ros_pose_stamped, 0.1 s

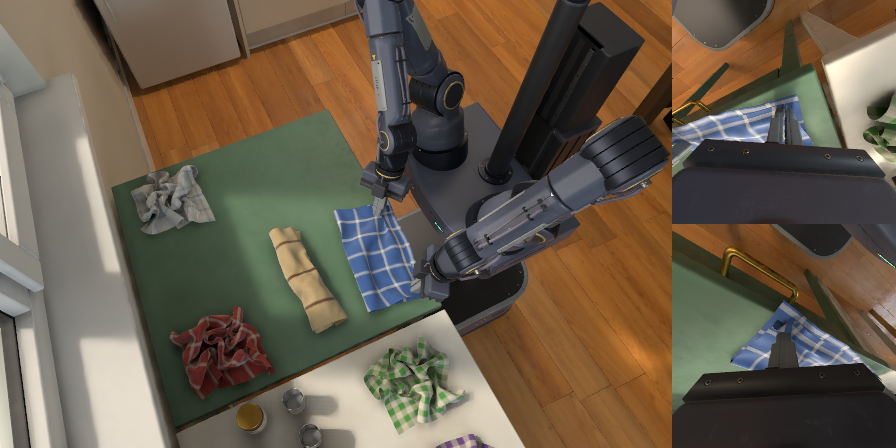R 317 -21 819, 25 18 -95, -57 82 0, 0. L 336 199 819, 26 -17 -95, 57 82 0, 3. Base. Camera 651 490 1867, -19 -44 -88, -90 44 -3
right_pose: {position: {x: 0.3171, y: -0.0209, z: 0.8188}, orientation: {x: -0.293, y: 0.943, z: 0.049, w: 0.150}}
right_gripper: {position: 0.0000}
left_pose: {position: {x: 0.3360, y: 0.1994, z: 0.8190}, orientation: {x: 0.293, y: 0.943, z: -0.045, w: 0.151}}
left_gripper: {position: 0.0027}
base: {forward: 0.0000, left: 0.0000, turn_left: 0.000}

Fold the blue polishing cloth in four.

right_pose: {position: {x: 0.3170, y: -0.0208, z: 0.8200}, orientation: {x: -0.293, y: 0.943, z: 0.049, w: 0.150}}
left_pose: {position: {x: 0.3361, y: 0.1996, z: 0.8197}, orientation: {x: 0.293, y: 0.943, z: -0.045, w: 0.151}}
left_gripper: {position: 0.0046}
